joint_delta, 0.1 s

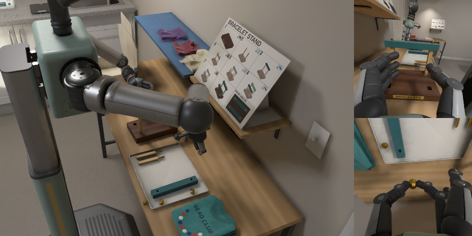R joints 94 48 -114 115 -63 -15 63, 494 -224 160, 18 4 -98, -1 100 3, 12, tips 0 -16 144, 23 81 144, 0 13 146, -23 77 145. L joints 21 65 -59 83 -30 70 110, 407 243 163, 7 -100 0, -100 -7 0, 59, tips 0 39 145, 23 -38 147, 0 -38 147, -23 -37 147. Torso joints 847. Base. Camera -17 -1105 1113, 33 72 -61, 92 -39 3

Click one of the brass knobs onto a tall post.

R524463519524466514570488t500512495i500500500m500481491r500501500 L499501502502500499501501t500500500i500500500m500500500r500500500 T499 B500500500
